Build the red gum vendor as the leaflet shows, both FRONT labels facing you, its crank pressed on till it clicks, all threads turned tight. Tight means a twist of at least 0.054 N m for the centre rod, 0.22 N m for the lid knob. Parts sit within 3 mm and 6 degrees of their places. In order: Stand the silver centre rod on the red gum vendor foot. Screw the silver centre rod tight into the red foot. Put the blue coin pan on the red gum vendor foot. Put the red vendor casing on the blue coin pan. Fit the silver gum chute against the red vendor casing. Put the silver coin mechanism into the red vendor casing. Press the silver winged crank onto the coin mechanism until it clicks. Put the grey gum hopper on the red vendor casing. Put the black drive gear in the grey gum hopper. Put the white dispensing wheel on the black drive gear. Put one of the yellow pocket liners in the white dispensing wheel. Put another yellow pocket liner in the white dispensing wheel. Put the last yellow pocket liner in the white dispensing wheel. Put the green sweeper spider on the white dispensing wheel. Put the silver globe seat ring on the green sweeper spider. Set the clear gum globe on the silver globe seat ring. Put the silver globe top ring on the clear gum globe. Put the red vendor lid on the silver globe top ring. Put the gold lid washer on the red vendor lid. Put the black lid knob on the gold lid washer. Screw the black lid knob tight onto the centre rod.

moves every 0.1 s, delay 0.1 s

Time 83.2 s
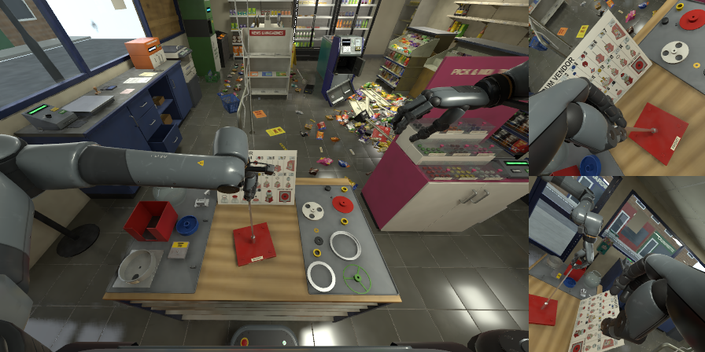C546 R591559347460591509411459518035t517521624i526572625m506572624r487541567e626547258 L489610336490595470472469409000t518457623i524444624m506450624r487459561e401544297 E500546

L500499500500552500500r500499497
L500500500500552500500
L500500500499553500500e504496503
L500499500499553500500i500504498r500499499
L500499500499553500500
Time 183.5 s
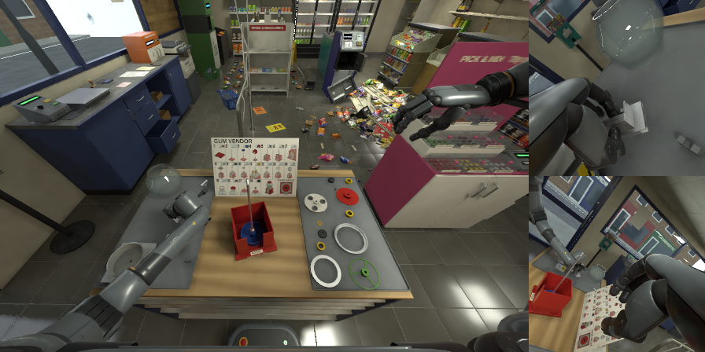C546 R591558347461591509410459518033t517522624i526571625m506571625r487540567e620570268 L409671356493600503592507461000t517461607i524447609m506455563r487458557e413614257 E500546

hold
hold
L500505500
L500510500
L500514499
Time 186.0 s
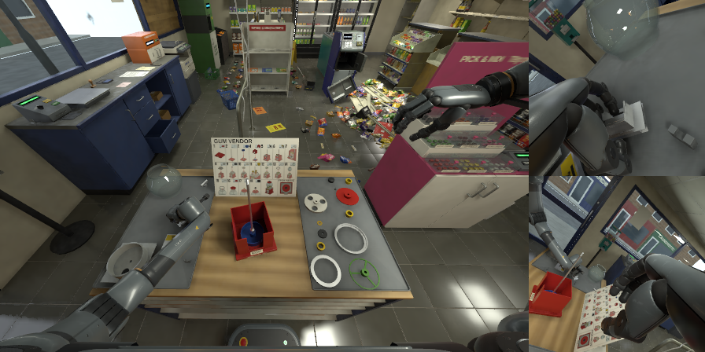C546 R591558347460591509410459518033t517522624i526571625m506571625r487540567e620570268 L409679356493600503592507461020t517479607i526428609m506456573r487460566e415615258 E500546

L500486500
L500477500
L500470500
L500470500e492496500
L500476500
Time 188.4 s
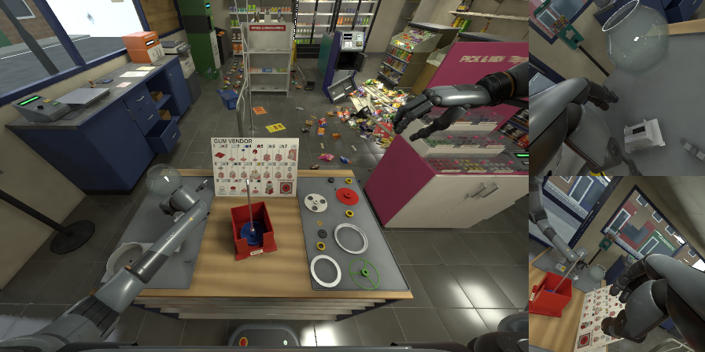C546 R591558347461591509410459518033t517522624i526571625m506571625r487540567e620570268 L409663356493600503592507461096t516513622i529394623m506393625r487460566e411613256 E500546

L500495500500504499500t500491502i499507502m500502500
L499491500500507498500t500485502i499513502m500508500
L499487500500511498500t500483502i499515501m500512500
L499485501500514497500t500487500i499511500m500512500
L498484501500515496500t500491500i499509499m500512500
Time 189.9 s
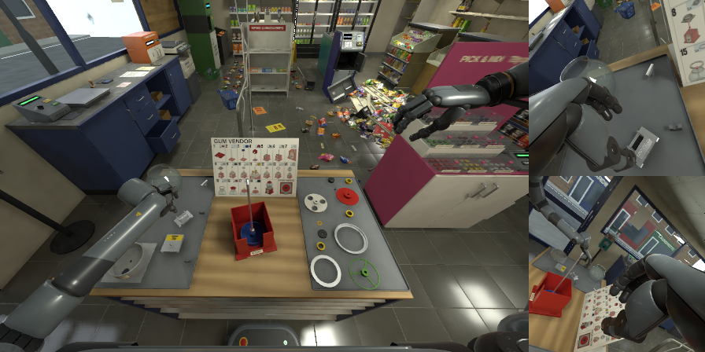C546 R591558347460591509410459518033t517522624i526571625m506571625r487540567e620570268 L408648357513599500535495407057t517490624i527416625m506416625r487460566e392601245 E500546

L498500501500517496500
L499499502501518496500
L499500502501518496500
L499501501500517496500
L499502501499517496500
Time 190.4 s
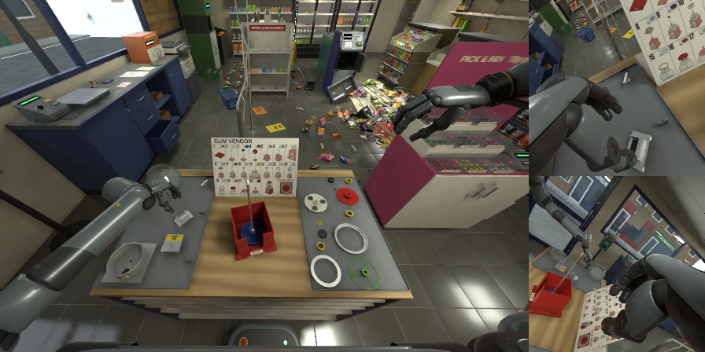C546 R591558347460591509410459518033t517522624i526571625m506571625r487540567e620570268 L408648358520598495502495400057t517490624i527416625m506416625r487460566e386594246 E500546

L498503501500517496500
L499505502500517495500
L499508501500517496500
L499511501500518496500
L499514501500518496500
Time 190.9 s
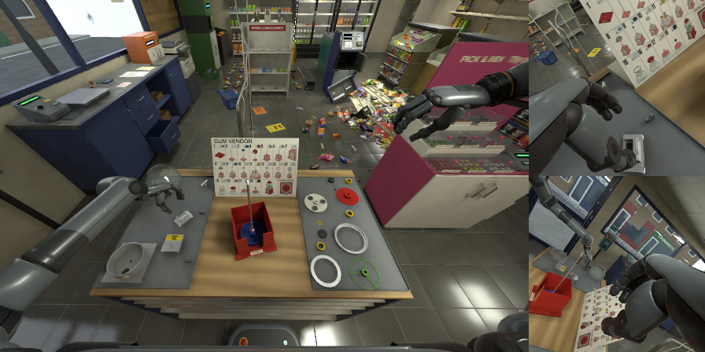C546 R591558347461591509410459518033t517522624i526571625m506571625r487540567e620570268 L408651358524596488469496405057t517490624i527416625m506416625r487460566e385590252 E500546

L500514502500517496500
L500514502500516496500
L500513501500515497500
L500511501500513498500
L500507500500509498500
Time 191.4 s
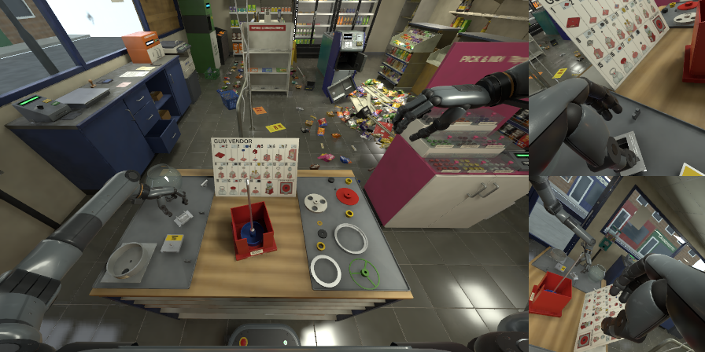C546 R591558347461591509410460518033t517522624i526571625m506571625r487540567e620570268 L408658359526594480441499419057t517490624i527416625m506416625r487460566e391592264 E500546

L500504500500505499500
hold
hold
hold
L499506499
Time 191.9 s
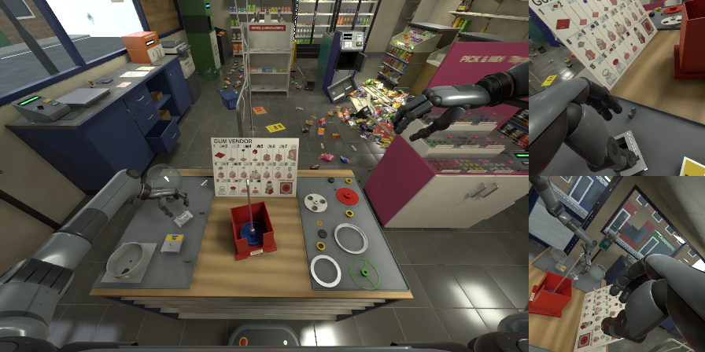C546 R591558347461591509410459518033t517522624i526571625m506571625r487540567e620570268 L408660359526594479436500423057t517490624i527416625m506416625r487460566e394593269 E500546

L499514500
L499522501500501500500
L499527500
L499525500
L499520500
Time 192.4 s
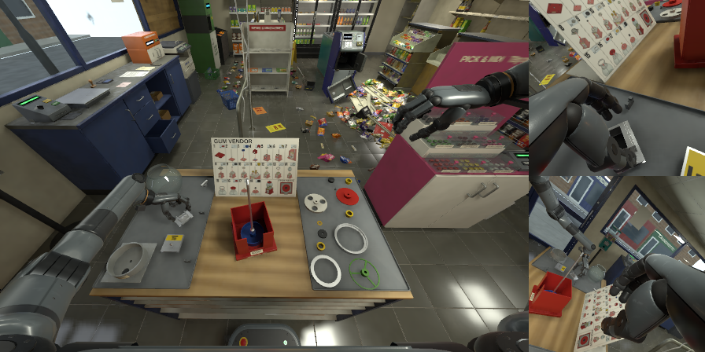C546 R591558347461591509410459518033t517522624i526571625m506571625r487540567e620570268 L407670359526594478435500424057t517490624i527416625m506416625r487460566e398595272 E500546

L500512500
L500507499
hold
hold
hold
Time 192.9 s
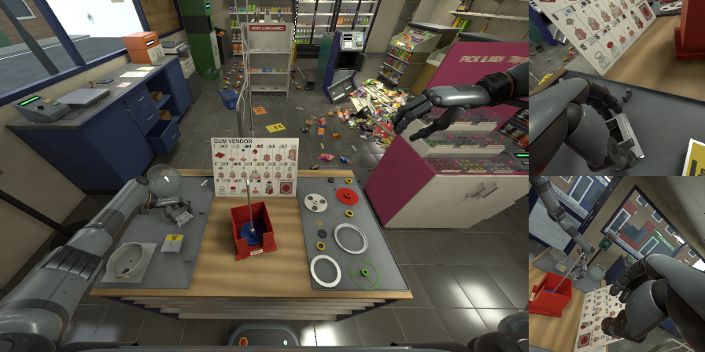C546 R591558347460591509410459518033t517522624i526571625m506571625r487540567e619570268 L407675359526594479435501424057t517490624i527416625m506416624r487460566e402596276 E500546

Lt500498500i500502500m500502501
Lt500496500i500505500m500505501
Lm500505500
Lt500496500i500505500m500505500
Lt500496500i500505500m500505500
Lt500496500i500505500m500505500
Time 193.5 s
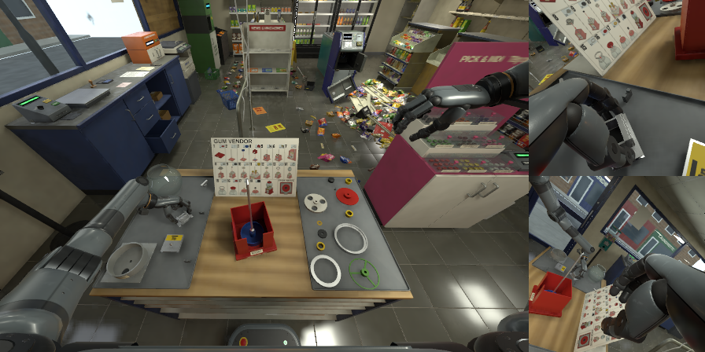C546 R591558347460591509410459518033t517522624i526571625m506571625r487540567e619570268 L407675359526594479435501424048t517486624i526422625m506420624r487460566e401596276 E500546

Lt500496500i499506500m500505500
Lt500496500i499506500m500505500
Lt500496500i500501500m500505500
Lt500501500m500505500
Lt500496499i500504499m500501500
Lt501486497i499509498m500505498r500500498
Lt502477495i499513497m500509497r500500497
Lt502476494i499514497m500511497
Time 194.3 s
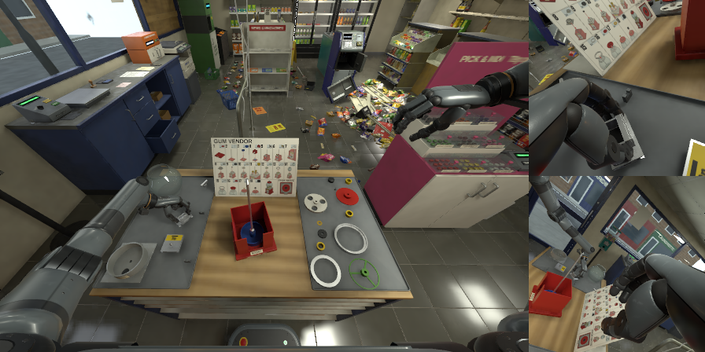C546 R591558347460591509410459518033t517522624i526571625m506571625r487540567e620570268 L407675359526594479435501424038t517481623i526427625m506426624r487459565e401596276 E500546

Li499514497r500500497
Lr500500497
Lm500511497
Lr500500497
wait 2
Li499515497r500499498
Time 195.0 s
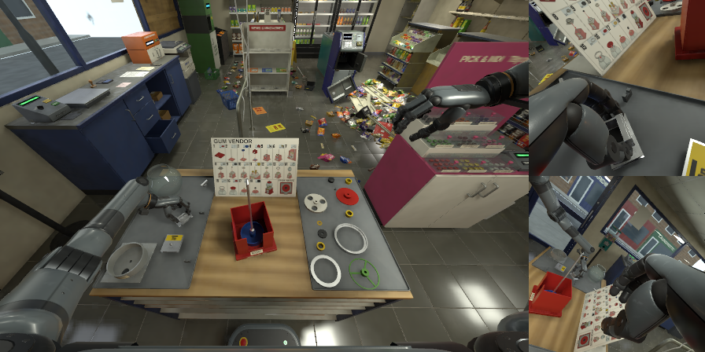C546 R591558347460591509410459518033t517522624i526571625m506571625r487540567e619570268 L407675359526594479435501424037t516480623i526427625m506427624r487459559e401596276 E500546

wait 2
L499498500r500499499
L499494500
L500485501t503480495i499512497m500509497r500499499
L501478500t503484497i499510498m500507498
L501479500
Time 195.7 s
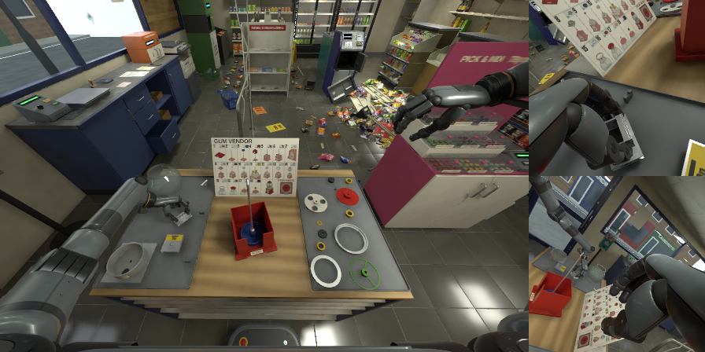C546 R591558347461591509410459518033t517522624i526571625m506571625r487540567e620570268 L407672359526594478435500424037t516480623i526428625m506427624r486458557e400595274 E500546

L500484500t502481496i499511498m500508498
L500491500t502478495i499513497m500509497
Lt502476494i499514497m500510497
hold
hold
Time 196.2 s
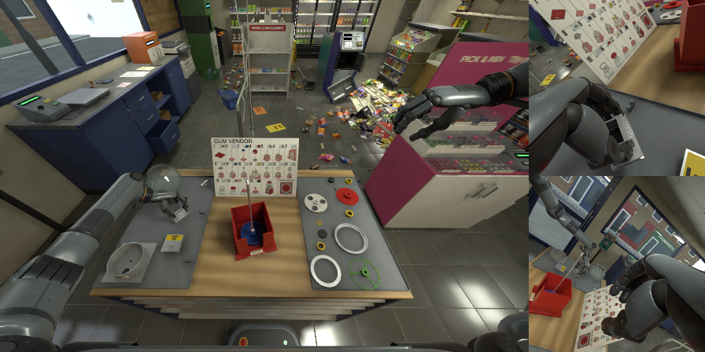C546 R591558347460591509410459518033t517522624i526571625m506571625r487540567e620570268 L407665359526594478435500424037t516481623i526428625m506427624r486457557e396594271 E500546

Lt503476494
hold
L500497499500500501500
L501495499499501502500
L502490497498502505500
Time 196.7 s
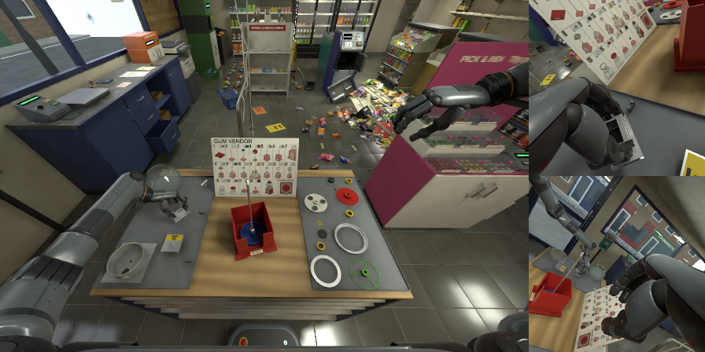C546 R591558347461591509410459518033t517522624i526571625m506571625r487540567e620570268 L407665359525594478435499424037t516480623i526428625m506427624r486457557e396594270 E500546

L504482494498502509500e484490489
L505476491497503512500
L507472489496505514500
L507468489497505515500
L508467489497505516500
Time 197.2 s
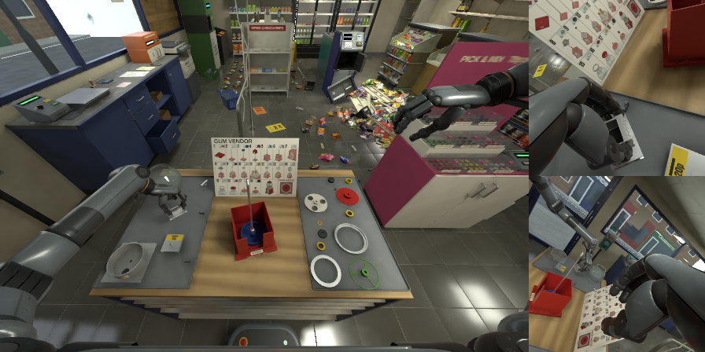C546 R591558347461591509410459518033t517522624i526571625m506571625r487540567e620570268 L409653354503596472432481429037t516480623i526428625m506427624r486457557e389588266 E500546

L509466489497506516500
L510466490498506516500
L510466491499506516500
L511468491500507516500t504476495
L512472491501507515500
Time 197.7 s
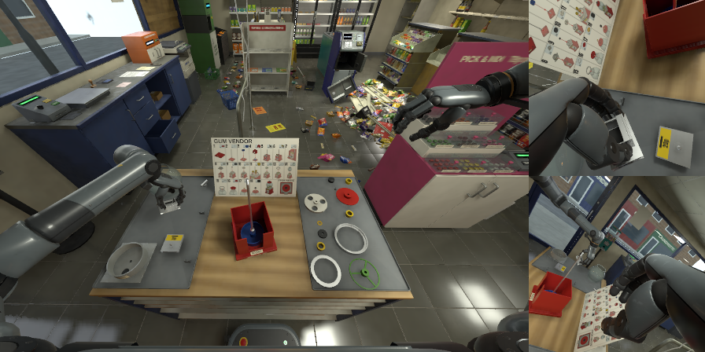C546 R591558347461591509410459518033t517522624i526571625m506571625r487540567e620570268 L413635348470591471435458437036t516480623i526428625m506427624r486457557e383579264 E500546

L514477490502508515500
L516483491504509515500
L517489491505509515500
L519493491505509514500
L521496491506509512500
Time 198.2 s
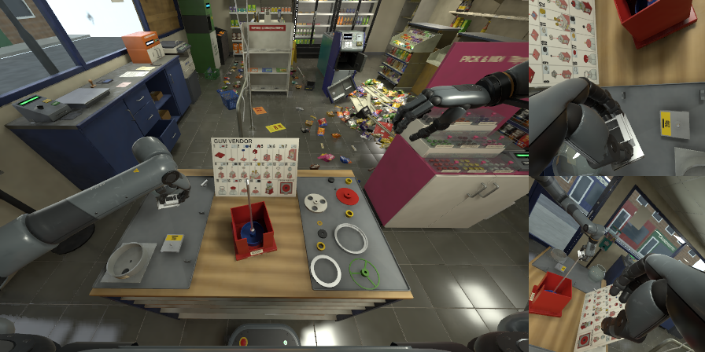C546 R591558347461591509410459518033t517522624i526571625m506571625r487540567e620570268 L420625343441579484440444443036t517480624i526428625m506427624r486457557e382574266 E500546

L523498490508510511500
L525499489509511510500
L527500489510511509500
L528500489511511508500
L530501488511512506500
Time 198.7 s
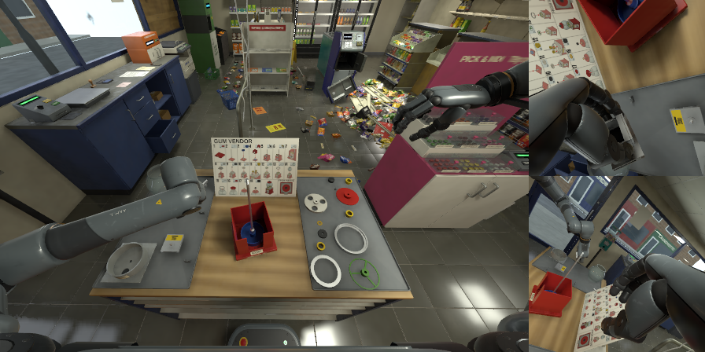C546 R591558347461591509410459518033t517522624i526571625m506571625r487540567e620570268 L433624339426567510440442445036t517480624i526428625m506427624r486457557e384577267 E500546

L532502487511512505500
L532502485512512503500
L533503484513512502500
L533505484512512500500
L534506483512512498500
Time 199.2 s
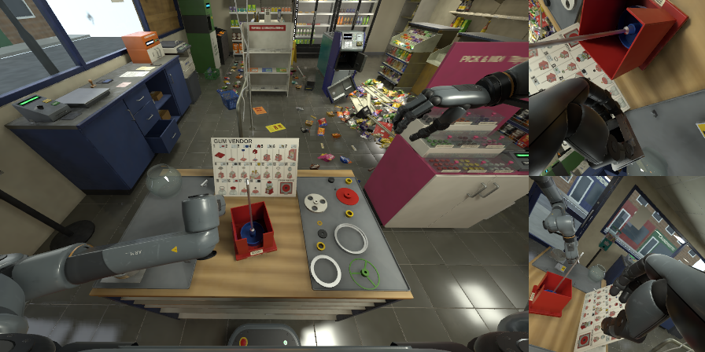C546 R591558347461591509410459518033t517522624i526571625m506571625r487540567e620570268 L451625332428556542431450447036t517480624i526428625m506427624r486457557e387583267 E500546

L534508481512512497500
L535511480513513496500
L535514479513512495500e506515491
L534517478512512494500e506514491
L532516478511511492500
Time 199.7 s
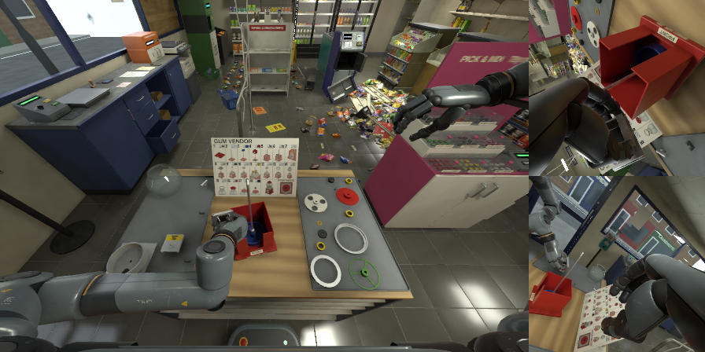C546 R591558347461591509410459518033t517522624i526571625m506571625r487540567e620570268 L471630322445547569417468455036t517480624i526428625m506427624r486457557e391593263 E500546

L530514477511511491500
L529511477511511491500
L528507477510510490500
L526505482509509490500
L521505491507508492500e505504502
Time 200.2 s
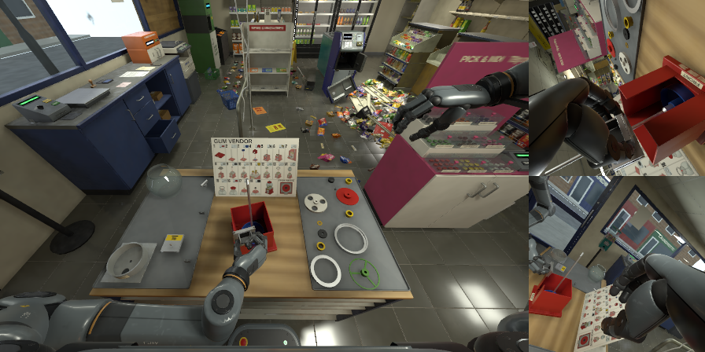C546 R591558347461591509410459518033t517522624i526571625m506571625r487540567e620570268 L488636310468539586406492468036t517480624i526428625m506427624r486457557e394600257 E500546

L515505503505506494500t502476494
L509505512503504496500
L504505514502502498500
L501503512
L500501507
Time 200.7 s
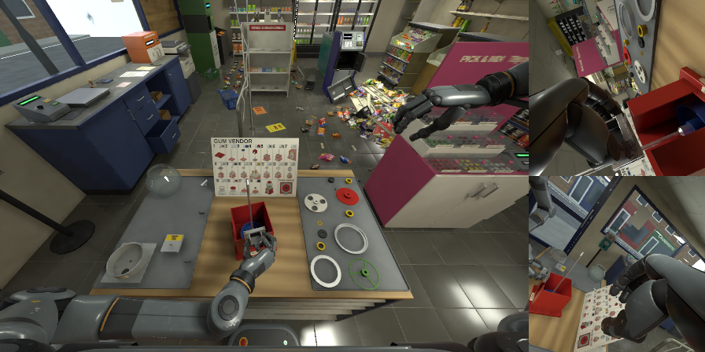C546 R591558347461591509410459518033t517522624i526571625m506571625r487540567e620570268 L495639313478535591403502475036t517480624i526428625m506427624r486457557e396601259 E500546

hold
hold
hold
hold
L499504500500500501500
L498507500500500503500
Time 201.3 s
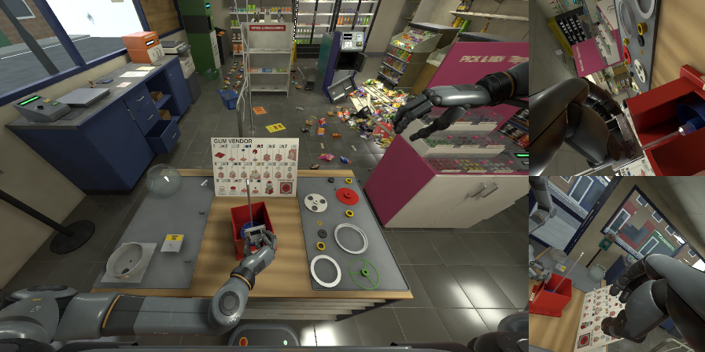C546 R591558347461591509410459518033t517522624i526571625m506571625r487540567e620570268 L495639315478535591403502475036t517480624i526428625m506427624r486457557e396601260 E500546

hold
L500501499
hold
Lt501476494
L500500500
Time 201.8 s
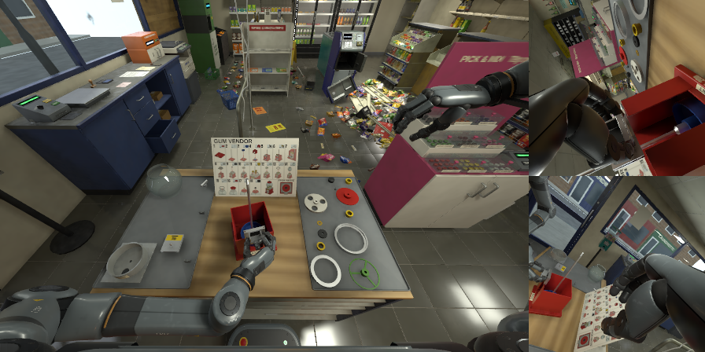C546 R591558347460591509410459518033t517522624i526571625m506571625r487540567e620570268 L494641315477534591403499475036t517480624i526428625m506427624r486457557e397601260 E500546

L500502500500499500500
L500504499
L500505499
L500504500
L499502500
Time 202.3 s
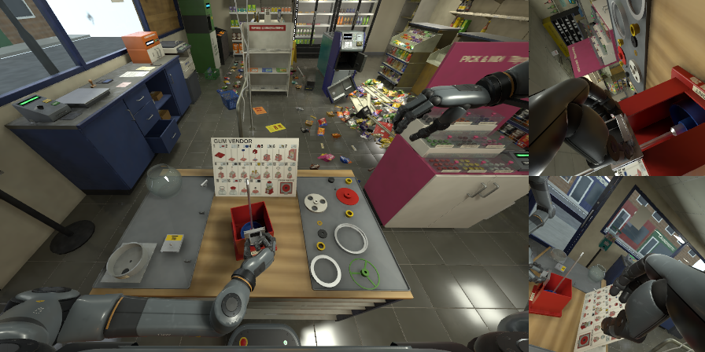C546 R591558347460591509410459518033t517522624i526571625m506571625r487540567e620570268 L494643315476534591403500475036t516480624i526428625m506427624r486457557e397602259 E500546

hold
hold
hold
R500501500 L500502500
R500507500e500507500 L500507500e500506502
R500515500e500515500 L500514500e500514502
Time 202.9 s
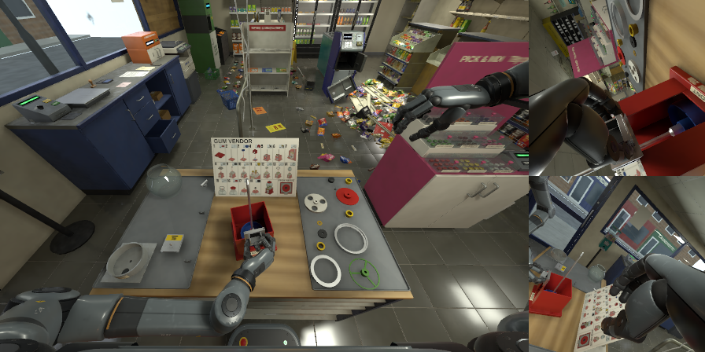C546 R591558347461591509410459518033t517522624i526571625m506571625r487540567e620570268 L494644315476534591403499475036t516480624i526428625m506427624r486457557e397602259 E500546

R500521500e500521500 L500520500e500520501
R500525500e500523499 L500525500e501522500
R499525500e500523499 L500524500e501522500
R499522499e500522500 L500522500e500521500
R500519499e500520500 L500520500e500520500
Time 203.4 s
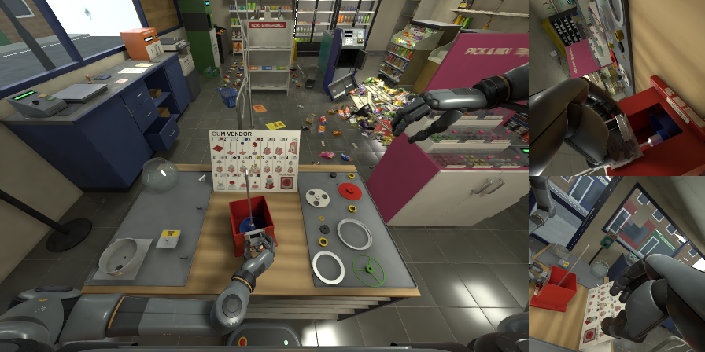C546 R591560347460591509410459518033t517522624i526571625m506571625r487540567e619569267 L494645315476534591403499475036t516480624i526428625m506427624r486457557e398601260 E500546

R500518500e500519501 L500518500e500519500
R500519500e500519501 L500519500e500519500
R500519500e500519500 L500519500e499519500
R500519500e500519500 L500518500t503477494e499519500
R500517500e500518501 L500517500e499519500
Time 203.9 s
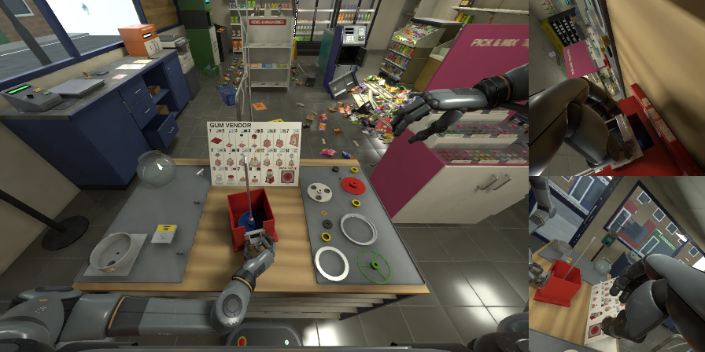C546 R591560347460591509410459518033t517522624i526571625m506571625r487540567e620570268 L494645315476534591403500475036t516480624i526428625m506427624r486457557e398601260 E500546

R500512500e500515502 L500512500e498517500
R500505500 L500505500e498509500
Le499502501
hold
hold
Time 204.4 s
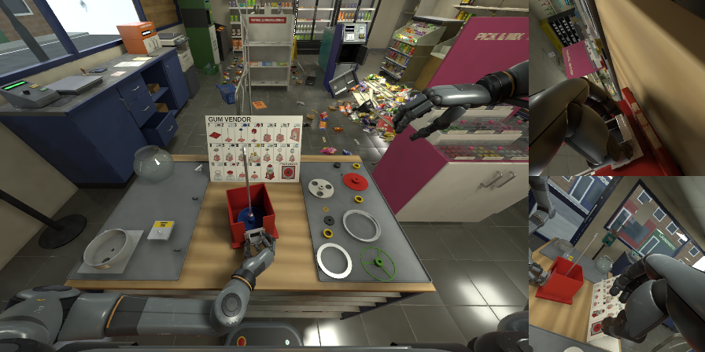C546 R591558347461591509410459518033t517522624i526571625m506571625r487540567e620570268 L494643315476534591403500475036t517480624i526428625m506427624r486457557e397602260 E500546

Lt502482496i499511498m500507498
Lt501494499i500504499m500503499
Lt500501500i500499500m500499500
Lt500501500i500499500
Lt500501500i500498500m500498500
Lt500502500i500498500m500497500
Lt500505500i501493500m500494500r500501502
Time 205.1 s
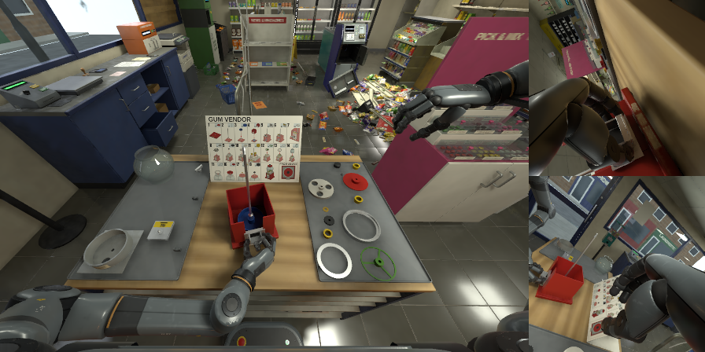C546 R591558347460591509410459518033t517522624i526571625m506571625r487540567e620570268 L494643315476534591403500475041t517483624i526426625m506426624r486457557e397602260 E500546

Lt500510500i501489500m500488501r500501505
Li501490500r500501505
Lt500505500m500491501r500501505
Lm500495500r500501505
Lm500500499r500501504
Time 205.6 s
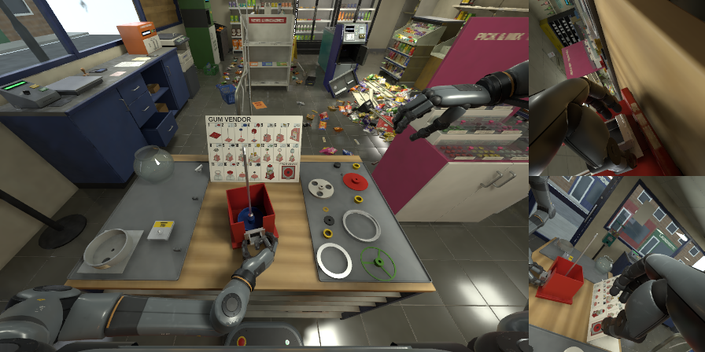C546 R591558347460591509410459518033t517522624i526571625m506571625r487540567e620570268 L494643315476534591403499475063t516492624i527414625m506413625r487459563e397602260 E500546

L500500499r500501503
L500499496m500502500
L502497492r500500501
L504494485
L506490479
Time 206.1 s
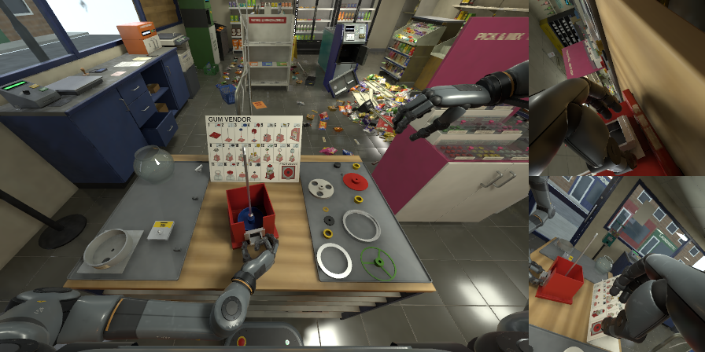C546 R591558347461591509410459518033t517522624i526571625m506571625r487540567e620570268 L495642312476534591403499475062t516493624i527414625m506414625r487460566e397602259 E500546

L507486474
L507484471
L506486477
L504491485e503503497
hold
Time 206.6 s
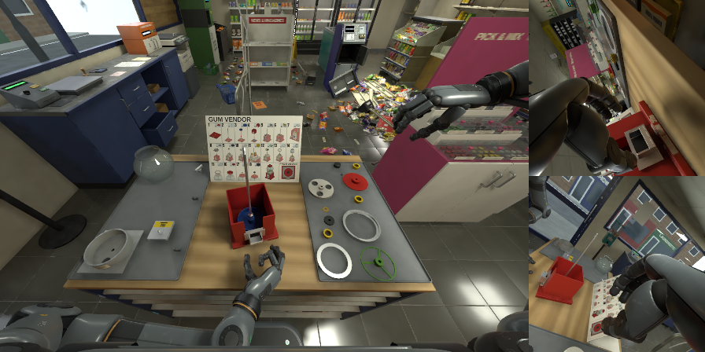C546 R591558347460591509410459518033t517522624i526571625m506571625r487540567e620570268 L498635299476535591403500475062t516493624i527414625m506414625r487460567e399606254 E500546

L500499499
hold
hold
hold
Lt500502500i500497500m500505499
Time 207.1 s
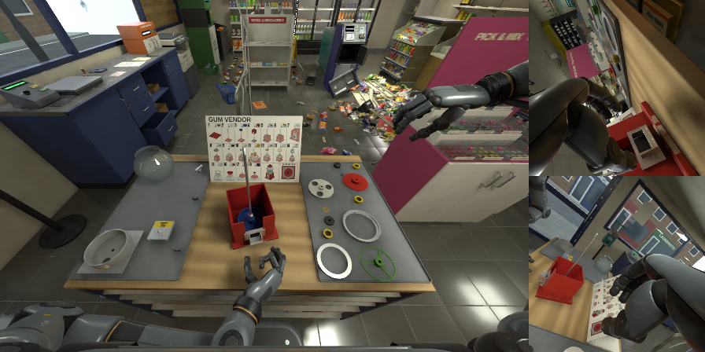C546 R591558347460591509410459518033t517522624i526571625m506571625r487540567e620570268 L498635298476534591403499475062t516493624i527414625m506414625r487460567e399606254 E500546

Lt500508501i501491501m500521490
Lt500515500i501485500m500535473
Lt500517498i501487499m500535461
Lt501512497i501490498m500521462
hold
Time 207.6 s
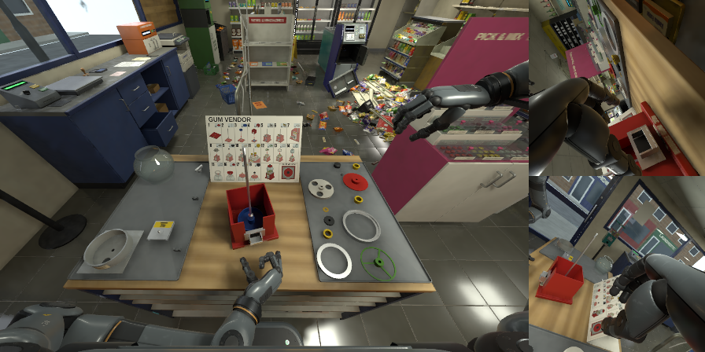C546 R591558347460591509410459518033t517522624i526571625m506571625r487540567e620570268 L498635298476534591403499475067t516508623i529398625m506452592r487460567e399606254 E500546

hold
Lm500500497
Lt500501500
Lm500500499
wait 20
R500499500 L500499500
R500495500e500495500 L500495500e500496500
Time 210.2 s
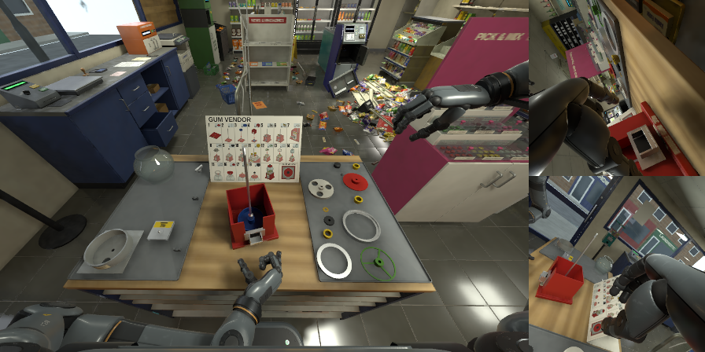C546 R591558347460591509410459518033t517522624i526571625m506571625r487540567e620570268 L498635298476534591403499475071t517513622i529396624m506456575r487460567e399606254 E500546

R499489499e500489500 L500490500e500489500
R499484499e500484500 L500484500e500483500
R500480499e500480500 L500479500e500480500
R500475500e500476501 L500475500e499479500
R500473500e500476502 L500474500e499479500
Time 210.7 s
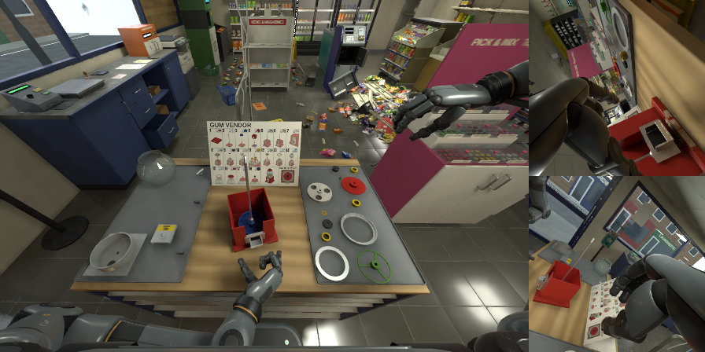C546 R591558347460591509410459518033t517522624i526571625m506571625r487540567e620571268 L498634298476534591403499475071t517513622i529396624m506456575r487460567e399607254 E500546

R500477500e500478501 L500477500e500479500
R500479500e500479500 L499479500e500479500
R500480500e500480500 L500480499e500479500
R500480500e500480500 L500481499e500480500
R500480500e500480500 L500480500e500480500
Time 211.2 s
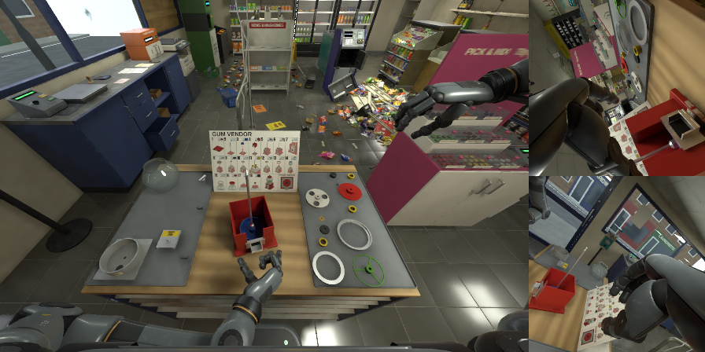C546 R591557347461591509410459518033t517522624i526571625m506571625r487540567e620570269 L498633298476534591403499475071t517513622i529396624m506456575r487460567e399607254 E500546

R500479500e500479500 L500479500e500480500
R500479500e500480500 L500479500e500480500
R500480500e500480500 L500480500e500480500
R500481500e500480500 L500481500e500480500
R500481500e500480500 L500481500e500480500
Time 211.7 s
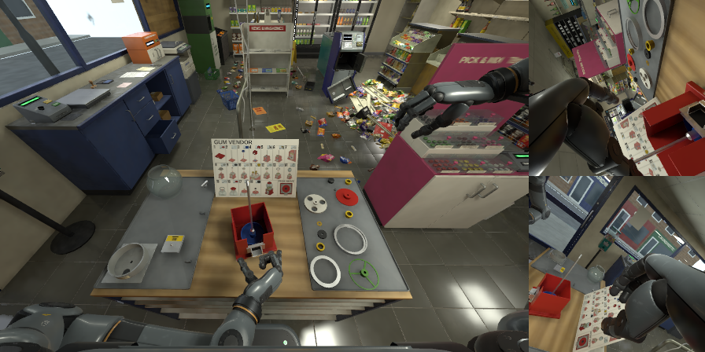C546 R591556347460591509410459518033t517522624i526571625m506571625r487540567e620570269 L498633298476534591403499475071t517513622i529396624m506456575r487460567e399607254 E500546

R499481499e500481500 L500481500e500480500
R499480499e500480500 L500480500e500479500
R500480500e500479500 L500480500e500479500
R500483500e500481499 L500483500e500479500
R500489500e500486498 L500488500e500484500
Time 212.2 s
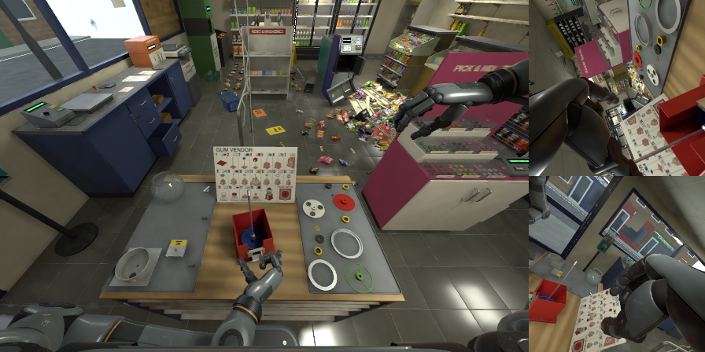C546 R591557347461591509410459518033t517522624i526571625m506571625r487540567e620570269 L498634298476534591403499475071t517513622i529396624m506456575r487460567e399607254 E500546

R500495500e500493499 Le500492500
L500499500
hold
hold
hold
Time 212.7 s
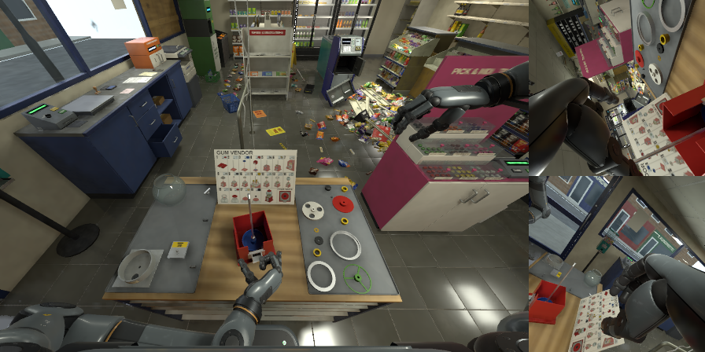C546 R591559347460591509410459518033t517522624i526571625m506571625r487540567e619570268 L498635298476534591403499475071t517513622i529396624m506456575r487460567e399606254 E500546

hold
hold
R500499500
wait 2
L498501499499499501500
L495503499498499503500t500492502i500502501
L491507498497498505500t500490502i500505501
L487511497495497508500
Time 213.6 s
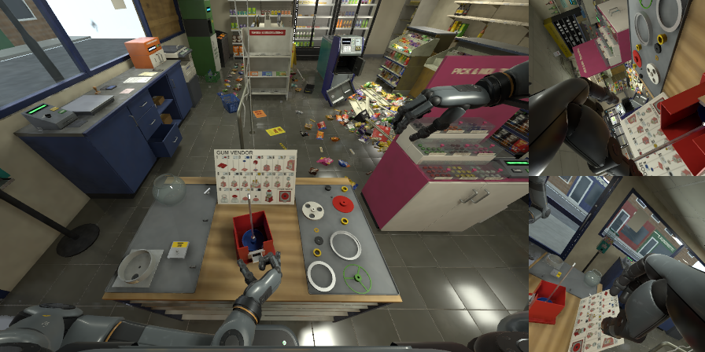C546 R591558347460591509410459518033t517522624i526571625m506571625r487540567e620570268 L497636298475535590404497474069t517512622i529396624m506456575r487460567e399606253 E500546

L482515497494496511500i500505500
L479518496492495514500t500496501i500504501
L477518496491494515500t499500500i500501500
L476518496491494514500t500498500i500502500e498500496
L474519495490495513500t500492501i499508501m500500498r500500498e496498497
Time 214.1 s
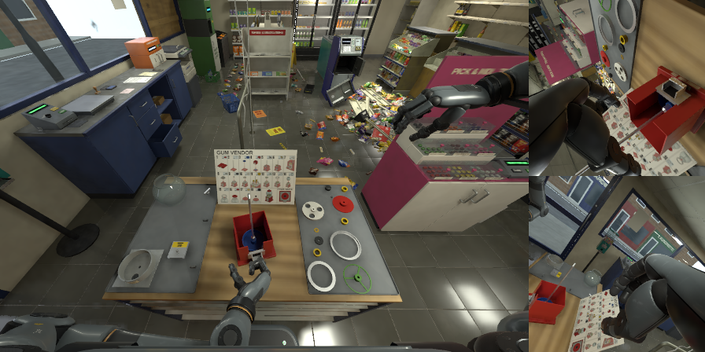C546 R591558347461591509410459518033t517522624i526571625m506571625r487540567e620570268 L487645296459539583409472468056t517502624i528403626m506456575r487460567e398606249 E500546

L473519495489495513500t500501500i500499500m500500499r500499500e495497496
L471518496488494512500i500498499m500500501r500500501e495496496
L471517497487494511500m500500501r500500501
L471517500487495510500t500503499
L468517502486495510500
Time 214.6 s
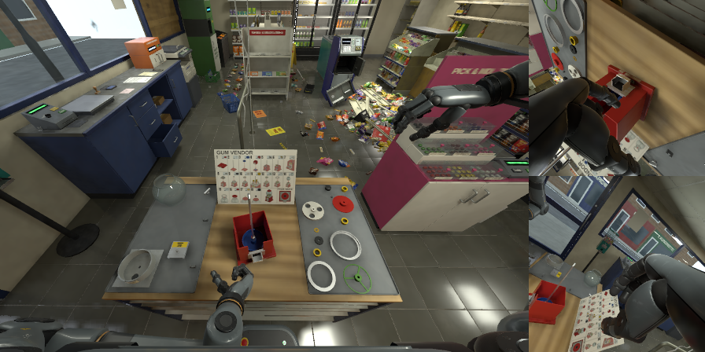C546 R591558347461591509410459518033t517522624i526571625m506571625r487540567e620570268 L471655293442544569422445469056t517502624i528404625m506456575r487460567e395604248 E500546

L468517504485495508500
L468516507484494506500
L468515508484494504500
L466516508484495503500
L465515508484495501500e486479508
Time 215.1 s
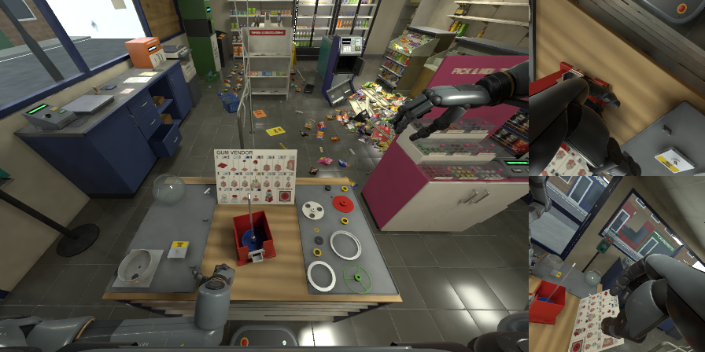C546 R591558347460591509410459518033t517522624i526571625m506571625r487540567e620570268 L453665295430551549434428481057t517504623i528404625m506456575r487460567e390598249 E500546

L467514507484495499500
L467514507484495496500
L467513507484495494500
L469511507485495492500
L471510507487495490500
